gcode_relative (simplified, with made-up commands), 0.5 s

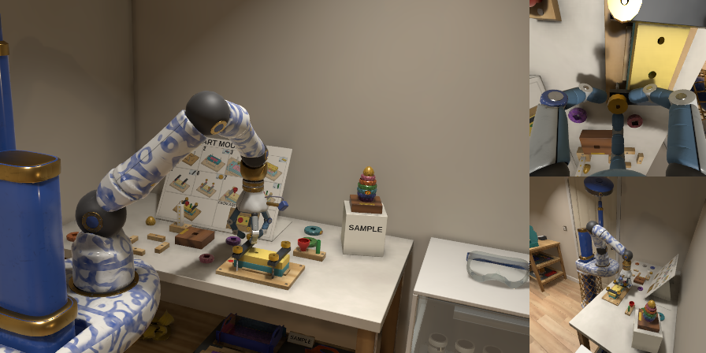R 443 -208 68, 0 0 -100, -90 44 1, 34, tips 0 -25 132, 22 13 133, -21 13 133. Base. Camera -926 -797 708, 89 36 -29, 39 -92 4

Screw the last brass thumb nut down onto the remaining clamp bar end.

G91 G1 X0.1 Y-0.3 Z0.2 A0.0 B0.0 C8.0 S32.5
M100 (thumb) 0.0 1.4 0.0
M100 (index) -1.3 -0.2 0.1
M100 (middle) 1.0 -0.2 0.1
